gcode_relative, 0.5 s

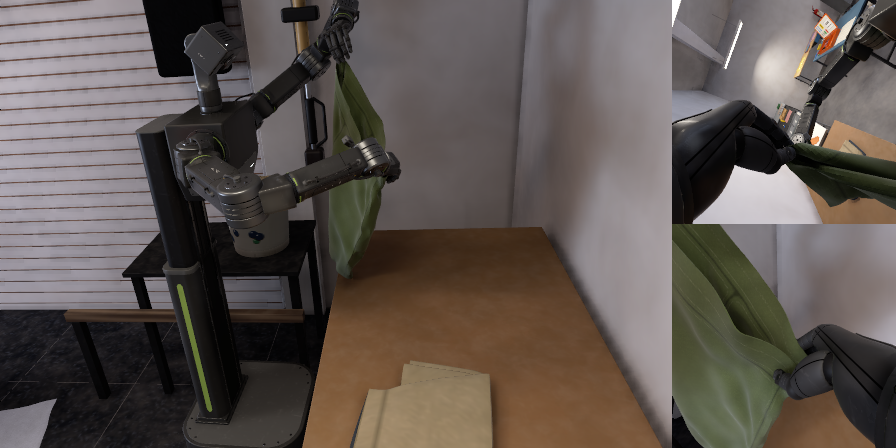R 523 -125 415, -37 59 -72, 73 66 16, 0, tips 15 41 100, 17 53 105, 4 52 105, -10 48 102, -23 49 92. L 425 47 681, 26 -46 -85, 33 87 -37, 0, tips 14 -39 102, 16 -48 106, 4 -43 104, -10 -41 102, -23 -42 92. Base. Camera 637 -1392 888, -16 89 -43, 99 14 -8

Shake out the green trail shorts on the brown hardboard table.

T1 G91 G1 X-0.8 Y-14.1 Z34.8 A-2.8 B-9.2 C-7.7 S0.0
T2 G91 G1 X14.3 Y38.7 Z-9.7 A-3.5 B9.8 C15.1 S0.0
